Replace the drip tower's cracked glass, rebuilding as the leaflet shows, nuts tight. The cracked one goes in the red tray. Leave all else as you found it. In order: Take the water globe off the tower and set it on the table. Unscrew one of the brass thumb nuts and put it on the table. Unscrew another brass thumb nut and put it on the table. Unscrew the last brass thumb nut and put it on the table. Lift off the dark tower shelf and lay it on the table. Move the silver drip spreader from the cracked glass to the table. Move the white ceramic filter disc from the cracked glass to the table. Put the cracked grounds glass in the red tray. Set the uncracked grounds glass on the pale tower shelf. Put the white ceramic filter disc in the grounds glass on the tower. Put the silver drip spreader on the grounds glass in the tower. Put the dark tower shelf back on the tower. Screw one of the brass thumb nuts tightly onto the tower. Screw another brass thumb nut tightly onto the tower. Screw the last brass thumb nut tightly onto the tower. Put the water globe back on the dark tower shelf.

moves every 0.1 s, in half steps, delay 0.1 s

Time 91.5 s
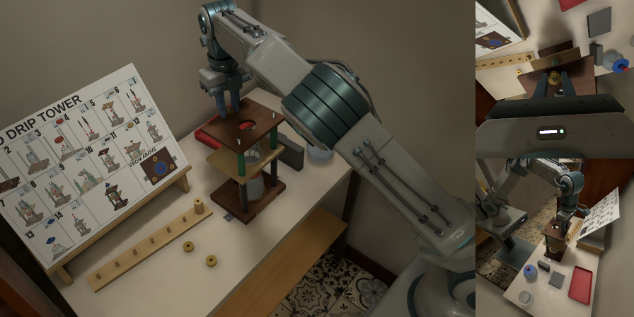C545 R484648432500600500579500562026e524586354

R500500500502390502500
R500500500502388502500
R500500500502388502500
R500500500502388502500
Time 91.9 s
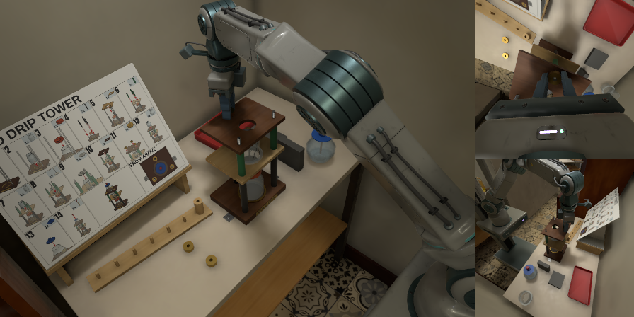C545 R484648432500600500524500597026e528583356

R500500500502388502500
R500500500502388502500
R500500500502390502500
R500500500502390502500
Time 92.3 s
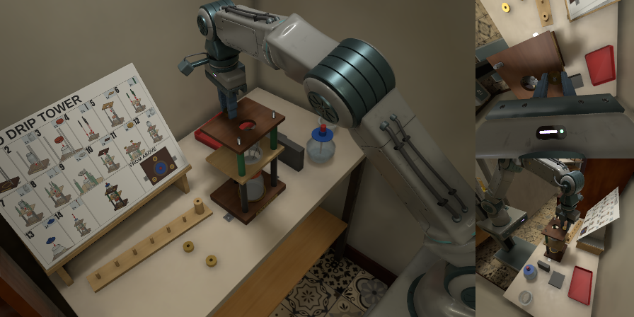C545 R484648432501600500440500580026e532581359

R498500500500388502500
R498500500500388502500e515492510
R498500500500388504500
R498500502500388504500
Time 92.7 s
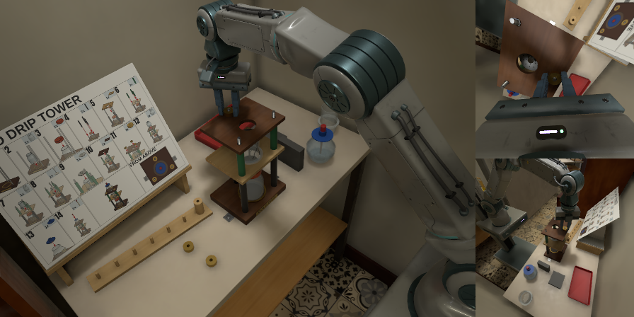C545 R484648432501600500401501514026e536579362

R498500502500388504500
R498500502500388504500
R498500500500388504500
R498500500500390502500
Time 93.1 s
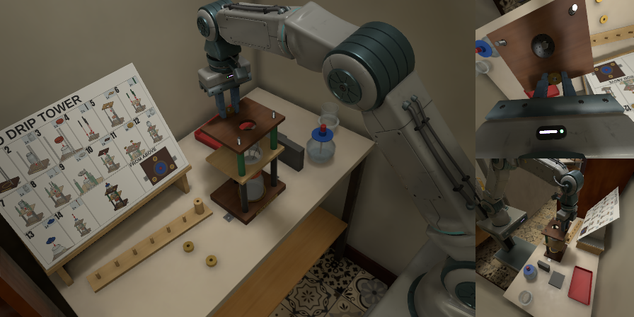C545 R484648432501600501420501440026e539578364

R496500500498390502500
R496500500498388502500
R496500500498388502500
R496500500498388502500
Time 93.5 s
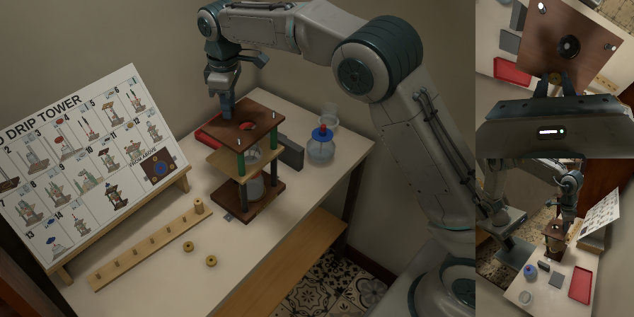C545 R484648432501600501486501401026e543577367

R496500500498388502500
R496500500498388502500
R496500500500388502500e509502511
R496500500500388502500
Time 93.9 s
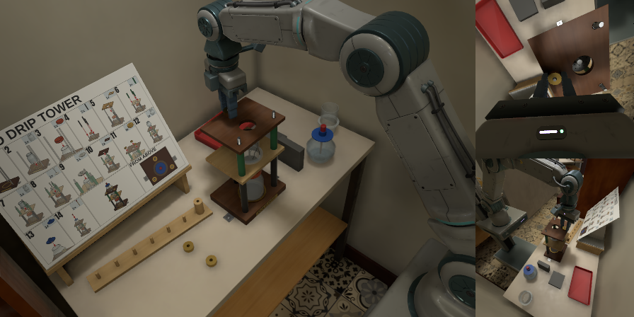C545 R484648432500600500560500420026e546577371

R496500500500388502500
R496500500500388502500
R496500500500388502500
R496500500500388502500
